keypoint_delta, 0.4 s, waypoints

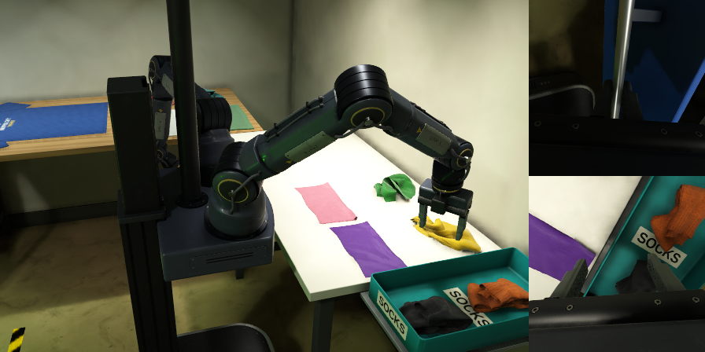R 438 615 963, 11 98 13, 78 0 -63, 79. L -264 865 1613, 58 81 7, 78 -58 22, 12. Base. Camera 1568, 0 44 90, 100 -1 0

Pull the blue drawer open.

R500500500 L463500489489508497507494503 B500500500
